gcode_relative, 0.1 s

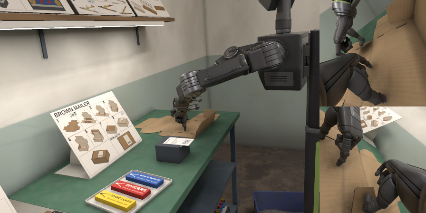R 641 -31 34, 18 16 -97, 55 80 24, 31, tips 13 10 91, 13 70 92, 5 37 63, -8 34 56, -18 33 50. L 550 59 13, 0 0 -100, -60 80 0, 48, tips 11 1 104, 13 -82 104, 5 -36 62, -8 -34 56, -18 -33 50. Base. Camera -210 1387 517, 55 -80 -24, -83 -54 -9

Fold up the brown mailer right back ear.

T1 G91 G1 X-0.3 Y2.3 Z-5.0 A0.0 B0.0 C0.0 S31.4
T2 G91 G1 X0.0 Y0.0 Z0.0 A0.0 B0.0 C0.0 S33.0
